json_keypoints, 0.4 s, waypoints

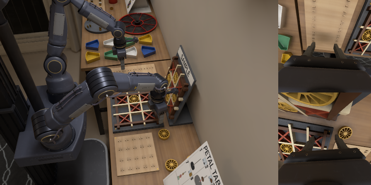R 540 -91 57, 0 0 -100, 26 -96 0, 70. L 401 274 112, 0 0 -100, 4 -100 0, 64. Base. Camera 372 -904 1073, 7 69 -72, 99 -13 -3
{"right": {"points": [539.0, -91.1, 177.5, 527.8, -47.3, 57.6, 551.4, -133.8, 57.3]}, "left": {"points": [401.1, 273.9, 231.7, 402.9, 232.3, 111.6, 399.1, 316.0, 111.8]}, "base": [0.0, 0.0, 0.000]}

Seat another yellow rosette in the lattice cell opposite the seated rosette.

{"right": {"points": [557.0, -175.0, 172.4, 556.9, -130.5, 52.3, 557.0, -220.1, 52.5]}}
